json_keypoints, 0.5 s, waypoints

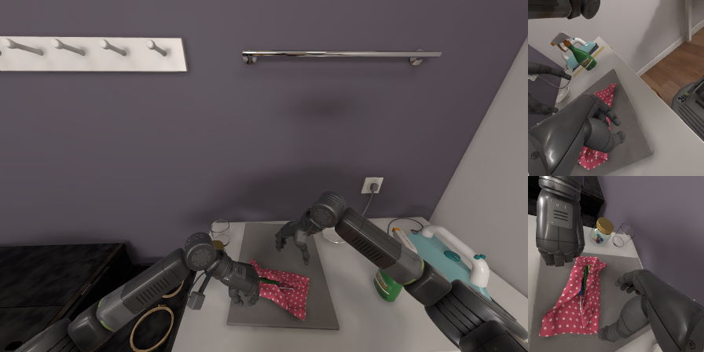R 492 -70 347, -8 -11 -99, 62 77 -13, 84, tips 15 -3 125, 21 96 126, 4 96 125, -13 97 121, -28 97 106. L 383 69 272, 0 0 -100, -6 100 0, 4, tips 15 -33 124, 16 -60 125, 6 -43 74, -10 -40 66, -22 -39 59. Base. Camera 94 4 822, 89 4 -45, 4 -100 0
{"right": {"points": [501.6, -57.7, 466.2, 459.2, -110.6, 354.3, 524.1, -30.2, 340.3], "thumb": [14.9, -2.9, 124.6], "index": [21.0, 96.5, 125.8], "middle": [3.7, 96.3, 125.3], "ring": [-12.7, 96.8, 121.3], "little": [-27.8, 97.5, 105.9]}, "left": {"points": [382.9, 68.2, 392.1, 382.5, 80.4, 272.1, 383.8, 56.7, 272.0], "thumb": [15.5, -33.0, 124.4], "index": [15.8, -59.9, 125.2], "middle": [6.4, -43.5, 74.1], "ring": [-9.8, -40.1, 65.7], "little": [-21.6, -39.1, 59.4]}, "base": [0.0, 0.0, 0.000]}

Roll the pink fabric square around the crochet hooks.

{"right": {"points": [501.6, -57.3, 466.2, 459.0, -110.4, 354.4, 524.3, -30.0, 340.2], "thumb": [14.6, -2.2, 124.6], "index": [21.0, 95.5, 125.6], "middle": [3.7, 96.5, 125.3], "ring": [-12.8, 97.0, 121.3], "little": [-27.3, 97.7, 106.0]}, "left": {"points": [419.1, 70.7, 410.9, 417.0, 80.8, 291.0, 421.0, 61.2, 290.9], "thumb": [15.3, -38.9, 124.4], "index": [16.8, -55.2, 125.4], "middle": [5.9, -43.4, 73.4], "ring": [-10.0, -40.3, 64.8], "little": [-21.0, -38.4, 59.4]}, "base": [0.5, 0.0, 0.000]}
